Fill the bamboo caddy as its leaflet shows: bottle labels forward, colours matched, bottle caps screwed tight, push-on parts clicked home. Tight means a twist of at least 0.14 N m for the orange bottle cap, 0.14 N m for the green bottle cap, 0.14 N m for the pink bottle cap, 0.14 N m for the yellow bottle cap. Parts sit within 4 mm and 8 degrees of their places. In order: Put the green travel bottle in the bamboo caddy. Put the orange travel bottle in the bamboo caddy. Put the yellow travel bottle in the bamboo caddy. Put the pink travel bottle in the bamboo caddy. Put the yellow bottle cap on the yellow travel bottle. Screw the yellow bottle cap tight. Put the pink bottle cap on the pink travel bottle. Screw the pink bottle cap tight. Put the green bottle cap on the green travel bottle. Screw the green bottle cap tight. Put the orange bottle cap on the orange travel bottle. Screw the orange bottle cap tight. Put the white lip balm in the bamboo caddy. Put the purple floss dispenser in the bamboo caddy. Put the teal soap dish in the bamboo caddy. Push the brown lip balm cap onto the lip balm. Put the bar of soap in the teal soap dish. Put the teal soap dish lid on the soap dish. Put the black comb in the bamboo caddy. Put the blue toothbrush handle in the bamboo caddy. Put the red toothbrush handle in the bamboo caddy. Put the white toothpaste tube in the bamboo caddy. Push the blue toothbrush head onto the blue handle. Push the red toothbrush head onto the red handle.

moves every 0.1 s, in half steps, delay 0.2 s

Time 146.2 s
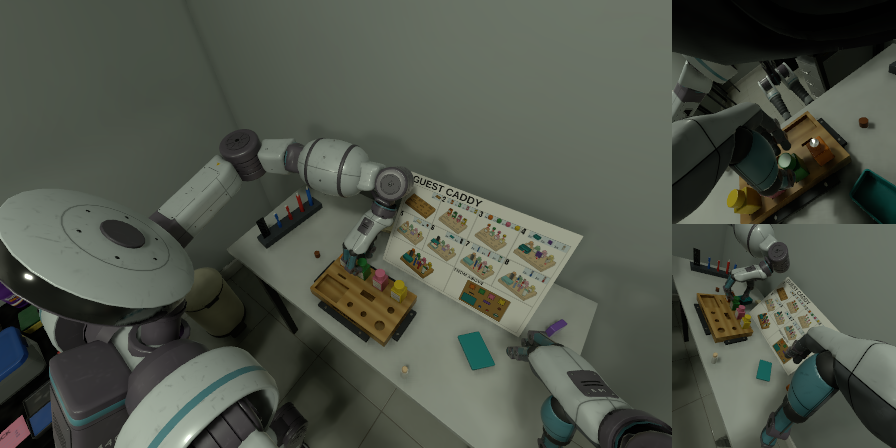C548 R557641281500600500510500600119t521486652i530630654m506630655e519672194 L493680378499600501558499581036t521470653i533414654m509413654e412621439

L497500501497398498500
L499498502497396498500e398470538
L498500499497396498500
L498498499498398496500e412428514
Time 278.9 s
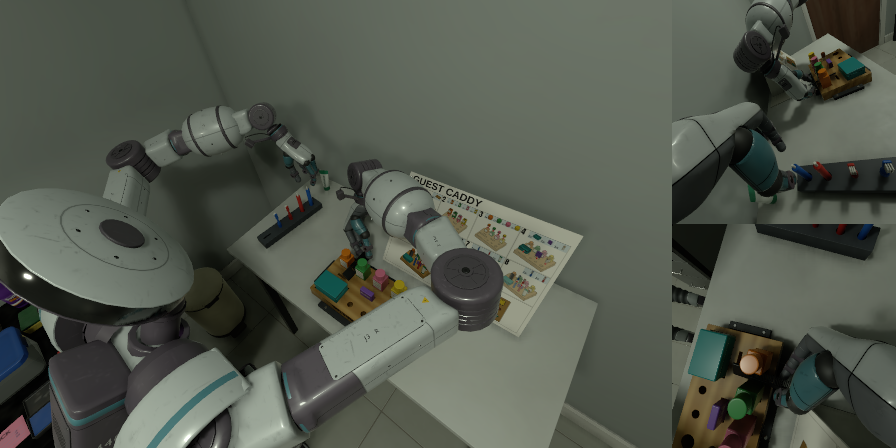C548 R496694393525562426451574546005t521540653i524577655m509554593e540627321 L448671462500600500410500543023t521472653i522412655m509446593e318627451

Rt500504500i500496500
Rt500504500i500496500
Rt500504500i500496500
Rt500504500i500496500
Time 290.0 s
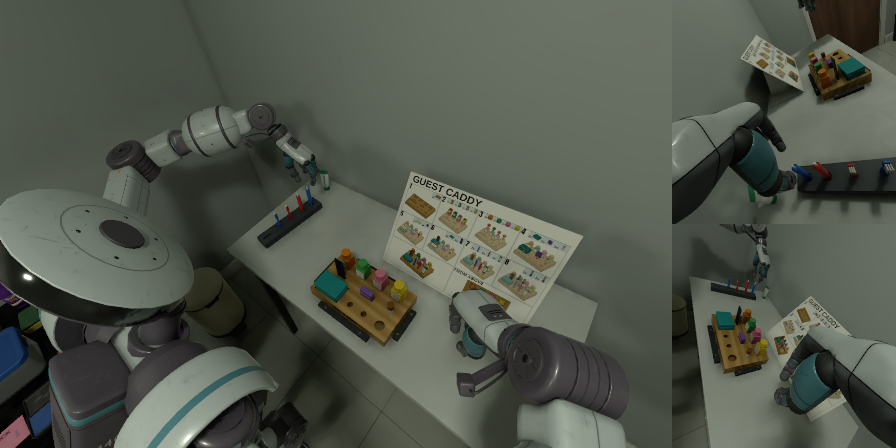C548 R539650308495600504500496600004t521541653i524576655m509554593e504607177 L448671462500600500410500543023t521472653i522412655m509446593e318627451

hold
hold
L501512498t500497500i500501500
L501526498t500494500i500504500
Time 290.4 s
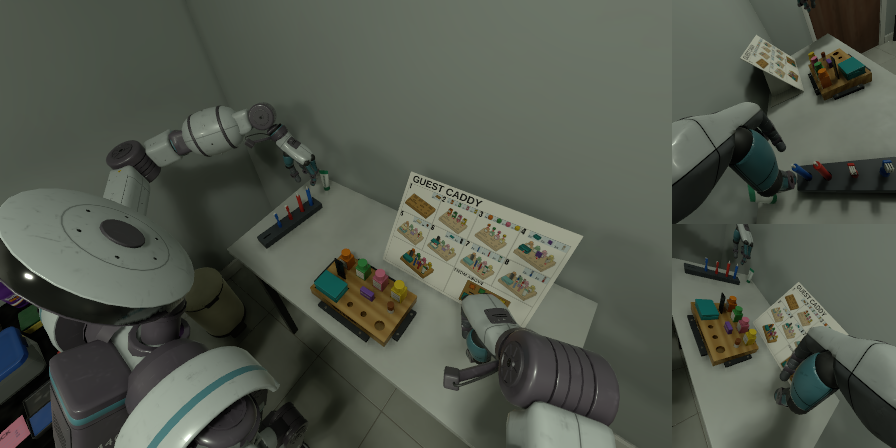C548 R542650306500600500510500599004t521541653i524576655m509554593e500602175 L448671462500600500410500543023t521472653i522412655m509446593e318627451

L501544498t500494500
L500554500502500501500t500495500i500504500
R500500500 L500552500t500496500i500504500
L500540500t500496500i500504500
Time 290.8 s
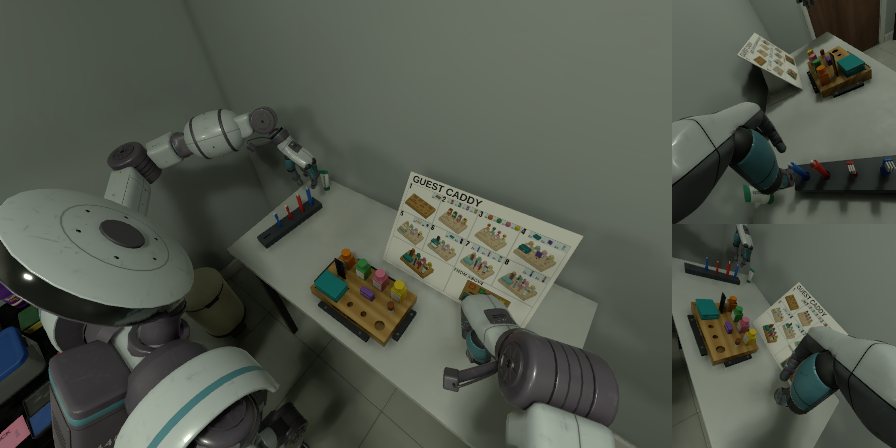C548 R542650306501600501510499600004t521541653i524576655m509554593e500602175 L448677461500600500410500543015t521466653i523415655m509446593e317631451

L500520500t500496500i501504500
L500508500t500496500i501505500
Lt500496500
Lt500496500i500504500
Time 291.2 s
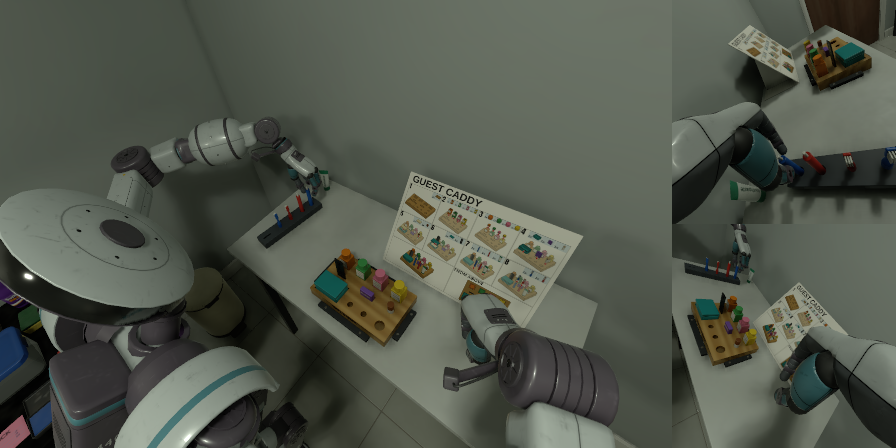C548 R542650306501600501510499600004t521541653i524576655m509554593e499602175 L448684462499600500410499543008t521462653i523420655m509446593e317633452

Lt500495500i500504500
Lt500495500i500504500
Lt500499500i500501500
L500498500t500495498i501506498m500500498
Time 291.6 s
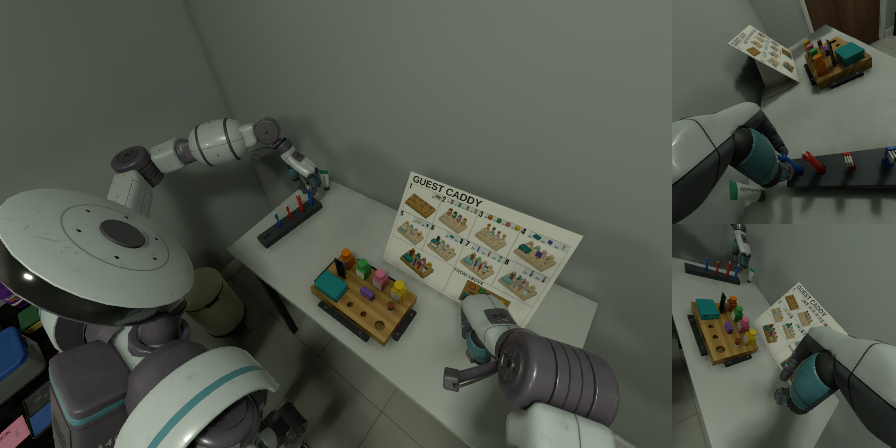C548 R542650306501600501510499600004t521541653i524576655m509554593e499602175 L448684462499600500410499543001t522457654i524424655m509446593e317633452

L501486498t501490496i502511496m500501496e498486499
Re503508499 L502466494t501486495i502513495
L505432482500494500500i502512496m500500496
L509404468500488500500m500500496
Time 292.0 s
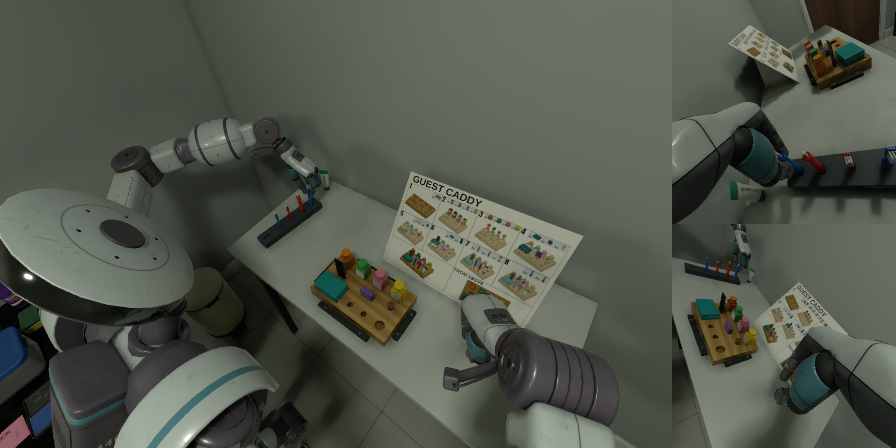C548 R542649306501600500510499600004t521541653i524576655m509554593e500603175 L448682461499600500410499543000t522456653i524426654m509446590e317631451

L515382455500484500500m500500496e502450497
L517380442500480500500m500500496e506442494
L525398423500474500500e508446496
L530430405500468500500m500500496e508454496
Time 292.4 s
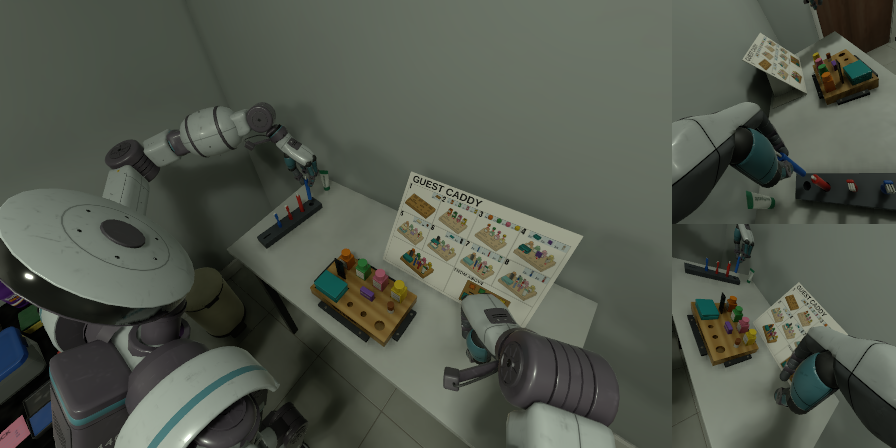C548 R542649306501600501510499600004t521541653i524576655m509554593e500603175 L450666456499600500407499536000t521455653i524426654m509446586e317625451

L536460387500462500500e517452497
L538488374498458499500m500499497e526454498
L542498365499454497500e546450499
L543500363501452498500e565440500
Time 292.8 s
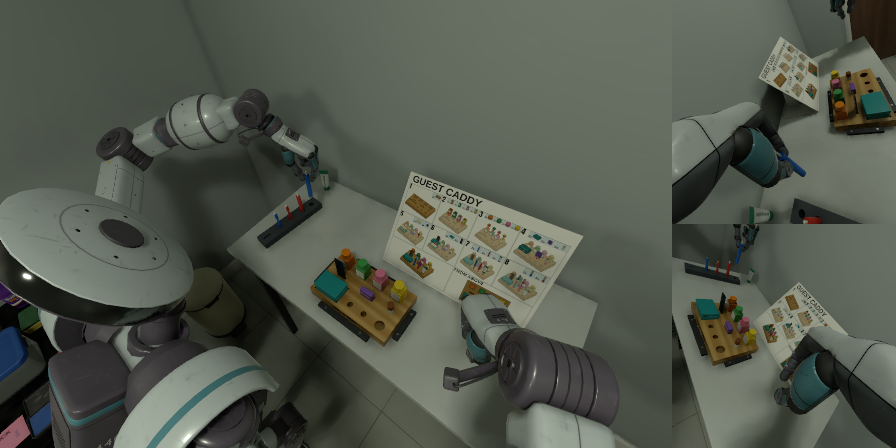C548 R542650306500600500510500600004t521541653i524576655m509554593e500603175 L455650438499600501401498515000t521455653i524426654m509446581e320614450

L543500363500452500500t502487496m500499499e589434499
L543502363498454499500e617452501
L545500364498454499500e639454496
L544502366500452500500e660444484
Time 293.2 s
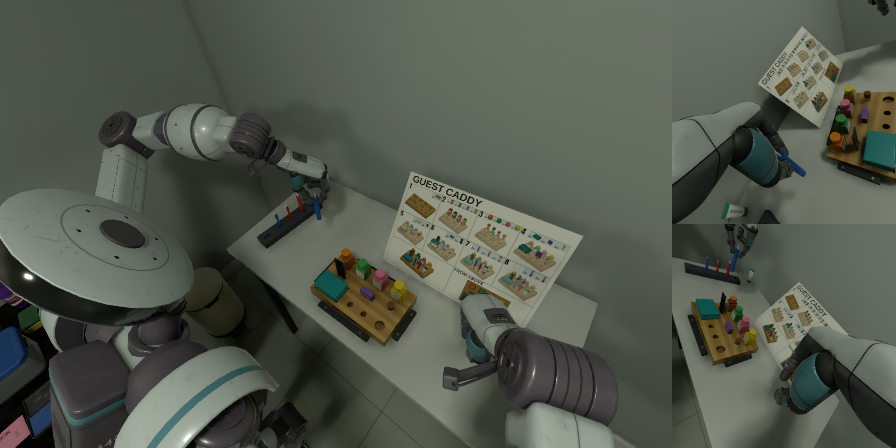C548 R542649306501600500510500600004t521541653i524576655m509554593e500603175 L465649407498600501403499478000t522455653i524426654m509445579e339600450

L542502367501454498500e676452470
L541508369501456498500e677454457
L537532383500460500500
L533558400500464500500
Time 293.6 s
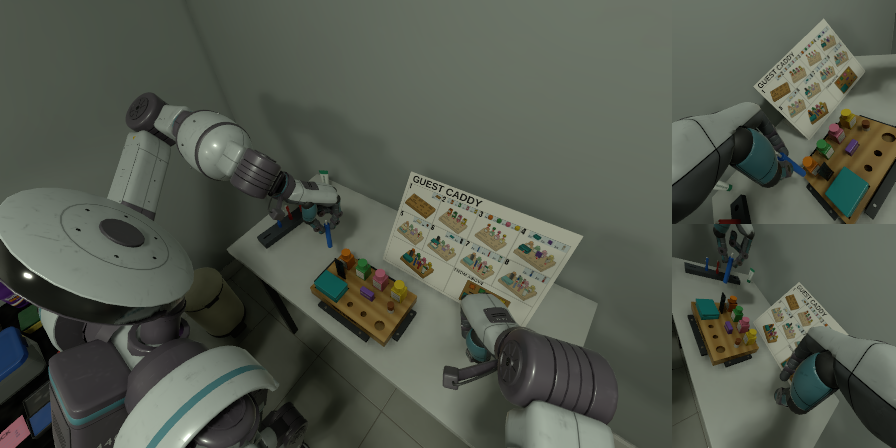C548 R542649306501600500510500600004t521541653i524576655m509554593e500603175 L473649383499600501413500451000t522455653i524426654m509444579e364592447

L525590418499470502500
L521604432500476500500e626520451
L515592452500484500500e596526460
L508564467500490500500e565520471
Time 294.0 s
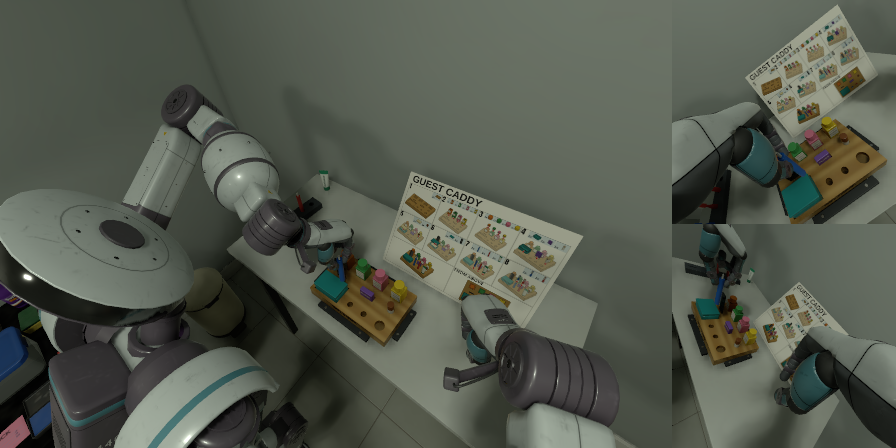C548 R542650306501600500510500600004t521541653i524576655m509554593e500603175 L480663360499600501430500428000t522455653i524426654m509444579e402590434

L503532485500494500500
L499510494
hold
hold
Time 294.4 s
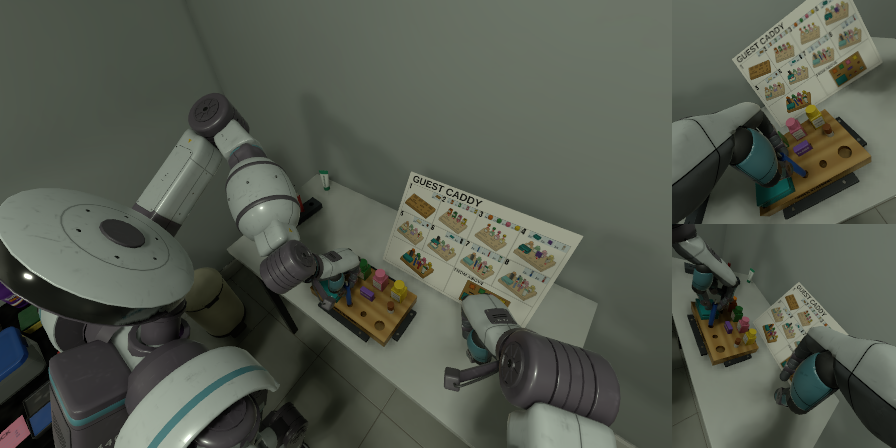C548 R542650306501600500510500600004t521541653i524576655m509554593e500603175 L482675354499600501436500424000t522455653i524426654m509444579e411592431

L501504498504500498500
L499508497506500494500
L498512496
L498512499504500498500
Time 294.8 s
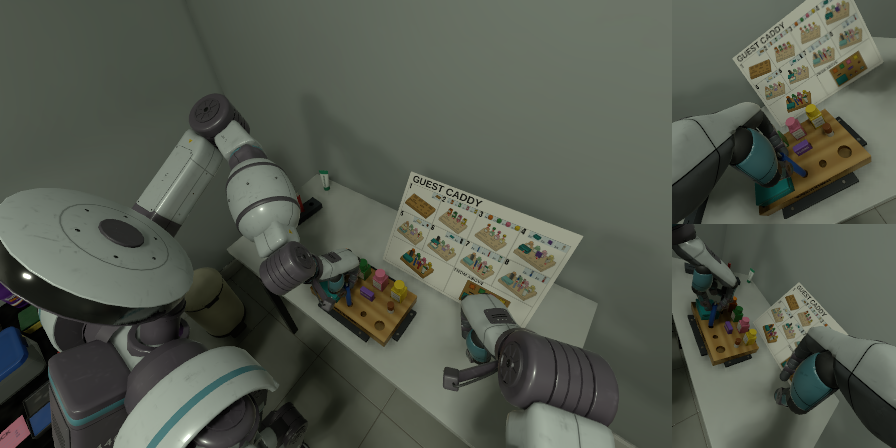C548 R542650306501600500510499600004t521541653i524576655m509554593e500603175 L482675354500600502435501424000t522455653i524426654m509444579e412592430

L500514500
L500514500
hold
hold
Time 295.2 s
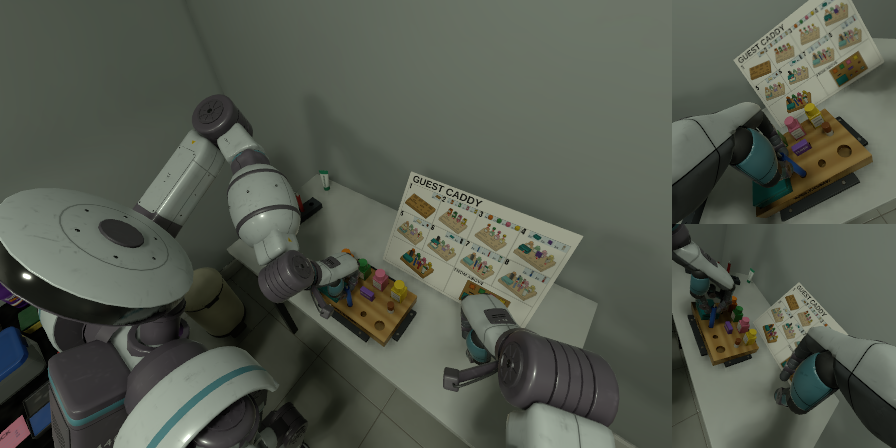C548 R542650306501600501510499600004t521541653i524576655m509554593e500603175 L482678354502600505435505424000t522455653i524426654m509444579e414593429

hold
L500512500t501490497i501509497
L500524500t500497499i500503499
L500528500t500501500i500499500
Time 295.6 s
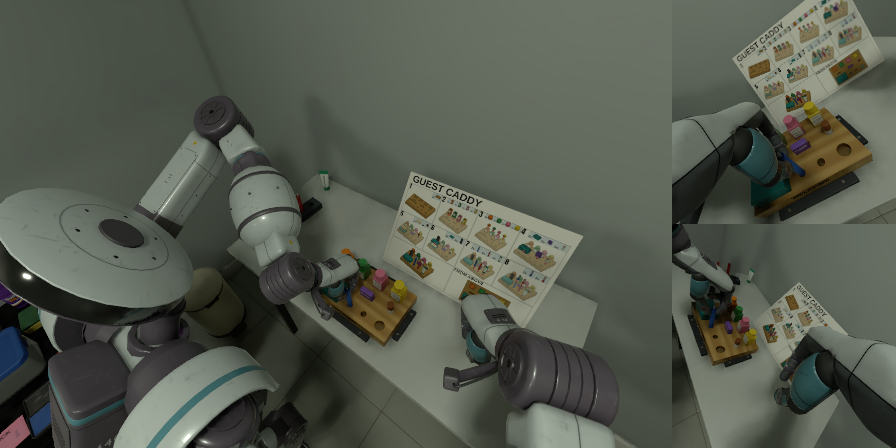C548 R542649306501600501510499600004t521541653i524576655m509554593e500603175 L482679354502600505435505424000t522455653i524426654m509444579e414594429

L500522500
Lt500501500
L498504499t500501500i500499500
Lt500503500i499497500
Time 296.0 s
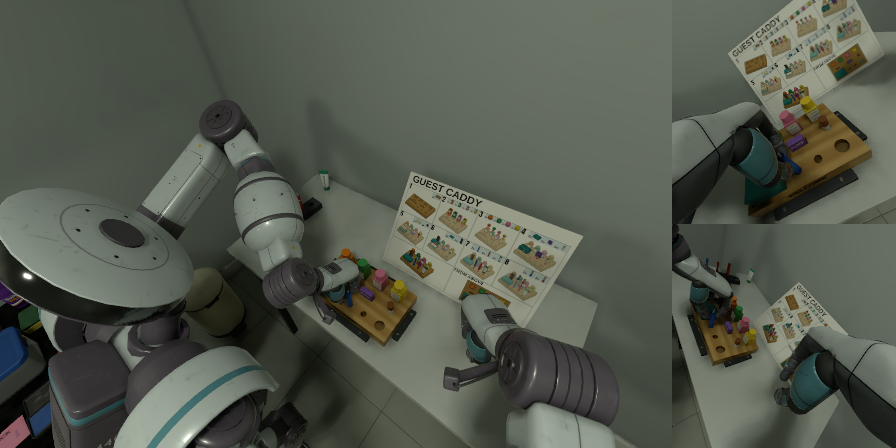C548 R542650306501600500510499600004t521541653i524576655m509554593e500603175 L482684354502600505435505424003t521457653i524424654m509444579e416597429

L500498500t500509500i499492500m500501503
L502488501t500512500i499490500m500502505e494486498
L501474503t500511500i499490500m500503507e488476497
L497452505i499495500m500501509
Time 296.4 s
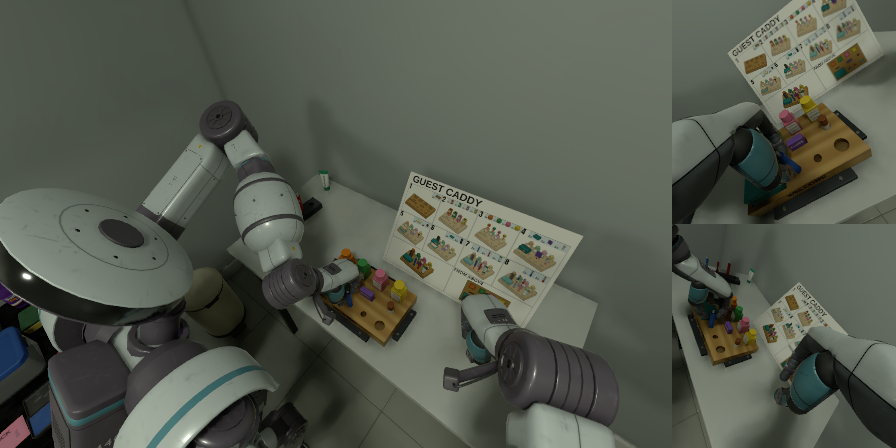C548 R542650306501600501510499600004t521541653i524576655m509554593e500603175 L482684354502600505435505424011t521463653i523418654m509445581e416597429

L492438516m500499508
L481442543
L470458574e405488550
L459472602497500501500e376502560
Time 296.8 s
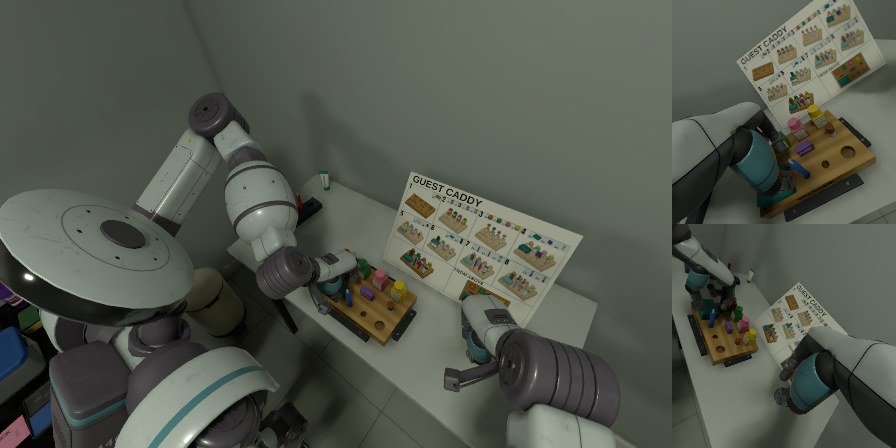C548 R542650306500600501510499600004t521541653i524576655m509554593e500603175 L480672357502600505435505424022t521472653i522412654m509446592e408591432

L453482618m499500501e356512565
L449488624e348522560
L450490623499500502500m500500501e346528551
L450492623e349534539
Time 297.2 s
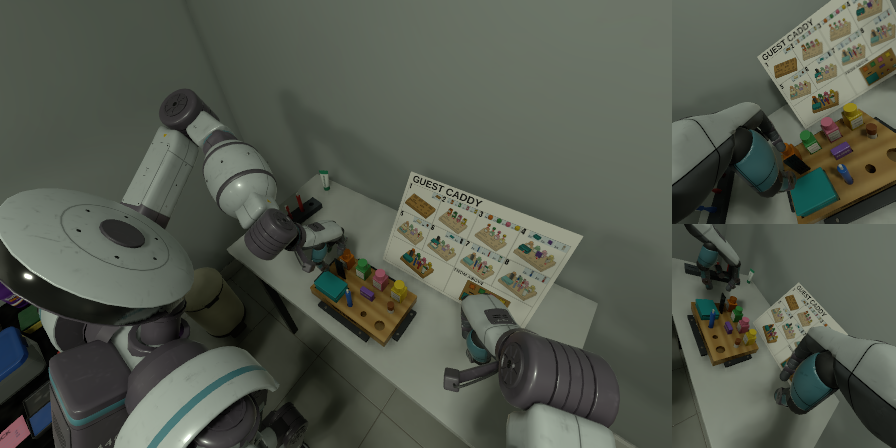C548 R542650306500600501510499600004t521541653i524576655m509554593e500603175 L471668380502600503435504424023t521472653i522412654m508446593e380592444

L450496623499498502500e351536529
L449498624e354536518
L449500624499500502500e359540510
L449502624e369544502
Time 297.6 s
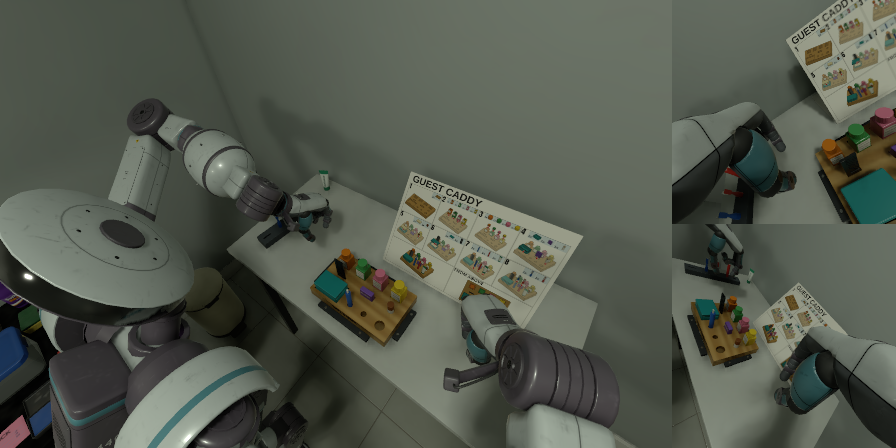C548 R542650306500600501510499600004t521541653i524576655m509554593e500603175 L460667405501600502436502424023t521472653i522412654m509446593e349600451

L451508624e381544495
L450512623500500500500e390546489
L450514623e397542485
L450512618500498500500e413538483
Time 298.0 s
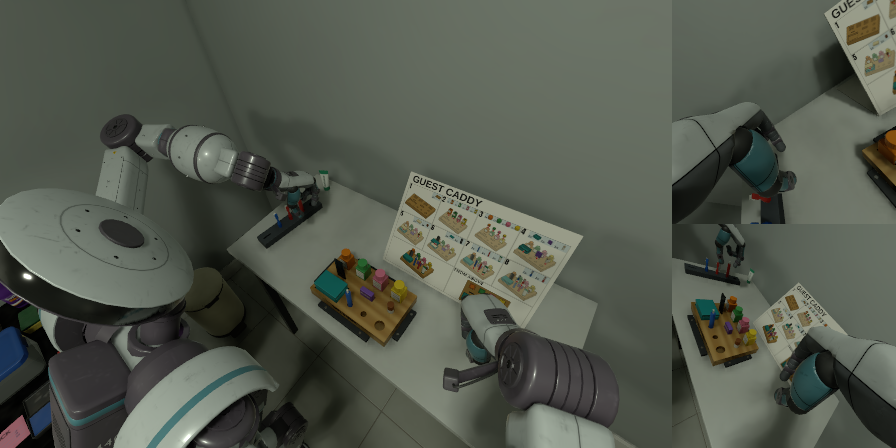C548 R542650306501600501510499600004t521541653i524576655m509554593e500603175 L451668427500600501435501424023t521472653i522412654m509446593e329606451

L455512607500498500500e427530483
L467510582
L480508552500500500500
L492502523
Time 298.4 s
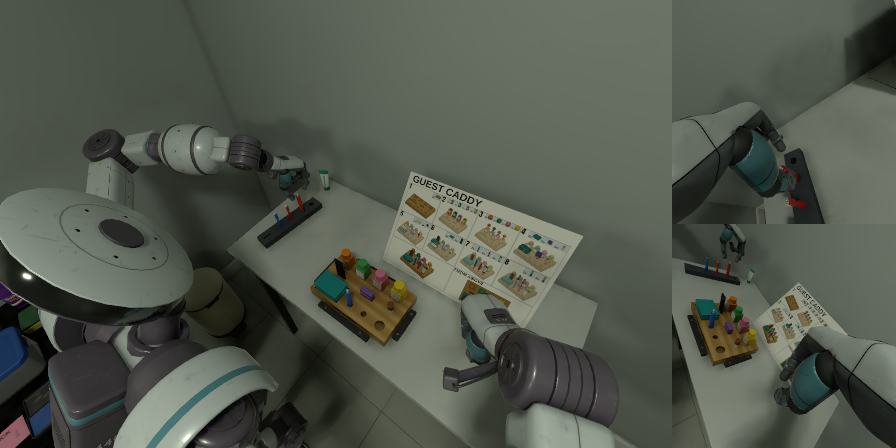C548 R542649306501600501510499600004t521541653i524576655m509554593e500603175 L441671452500600500436500424023t521472653i522412654m509446593e309615447

hold
hold
L500500500
L500502500t500499500i500501500
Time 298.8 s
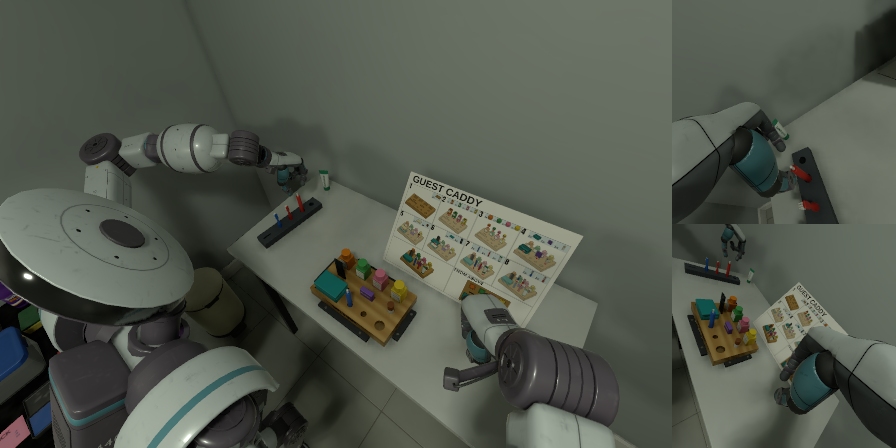C548 R542650306501600501510499600004t521541653i524576655m509554593e500603175 L440671454499600500435500424023t521472653i522412654m509446593e307616446

L498512499t500496500i500504500
L498524499
L498540499t500496500i500504500
L498552499t500497500i500504500
L498550499t500497500i500504500e499512502
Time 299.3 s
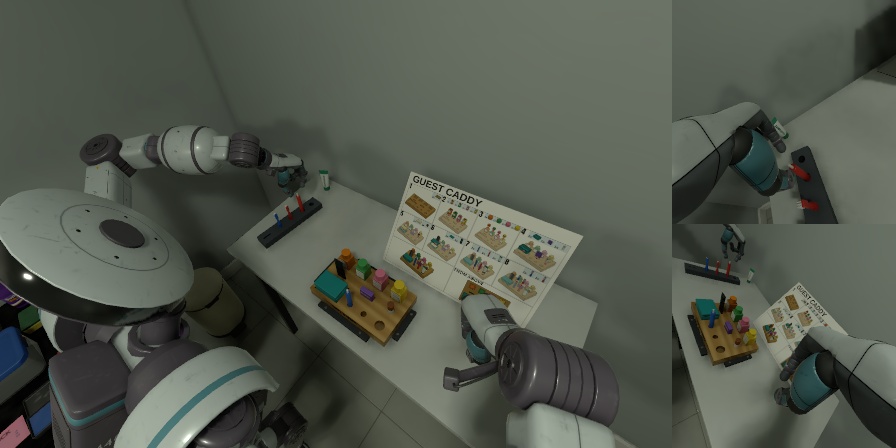C548 R542650306501600501510499600004t521541653i524576655m509554593e500603175 L439674454499600500435500424017t521468653i522415655m509446593e307618447

L500538500t500497500i501504500
L500520500t500497500i501504500
Lt500497500i501504500
Lt500497500i500504500
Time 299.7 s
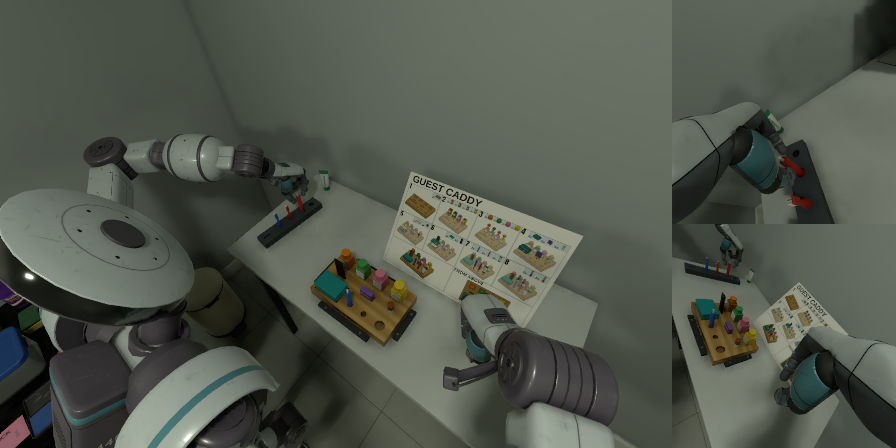C548 R542650306501600501510499600004t521541653i524576655m509554593e500604175 L439683454499600500435500424012t522465653i523420655m509446593e307621447

Lt500497500i500504500
Lt500496500i500504500
Li501504500
Lt500496500i501504500
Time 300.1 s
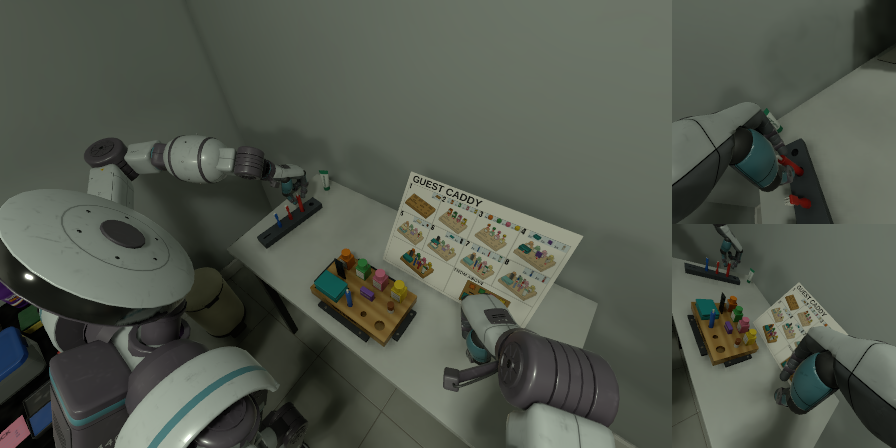C548 R542650306501600501510499600004t521541653i524576655m509554593e500604175 L439684454499600500435500424006t522461653i524424655m509446593e307621447

L500498500t500501500i500501500
L501486498t500495498i500505498m500500499
L502468497t501490497i501510497m500501496
L506434487t501486496i502512496
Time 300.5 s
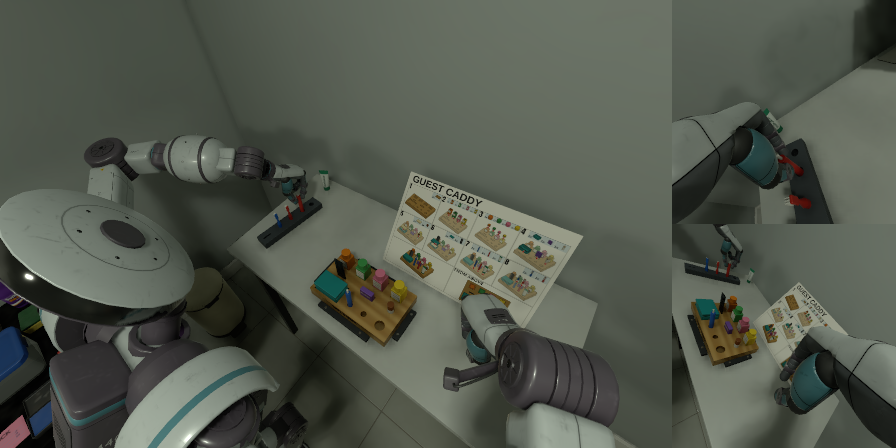C548 R542650306501600501510499600004t521541653i524576655m509554593e500604175 L439684454499600500435500424003t522460653i524427655m509446593e307620447

L510404478m500500496e514458497
L518382466i502512496m500500496e523444498
L520374458m500500496e532454502
L524376453m500500496e542464506
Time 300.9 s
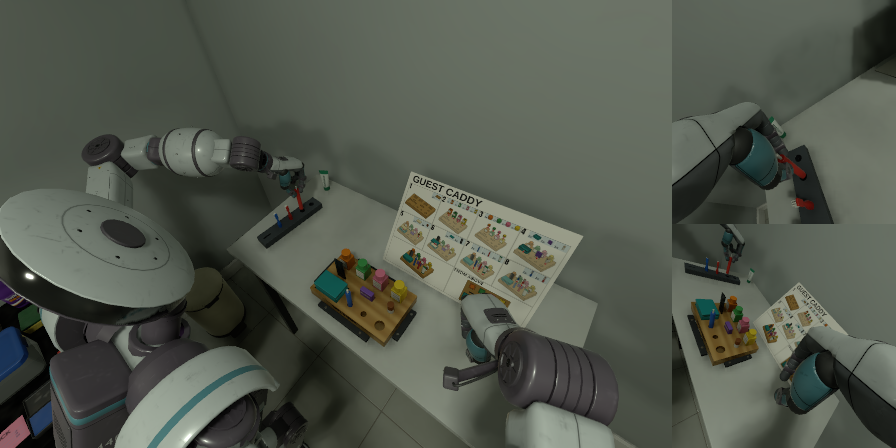C548 R542649306501600500510499600004t521541653i524576655m509554593e500603175 L441669451500600500436500424000t521458653i524428655m509446588e309613446

L525386447m500500496e551472510
L535412429e566470513
L544444409m500500496
L554476390
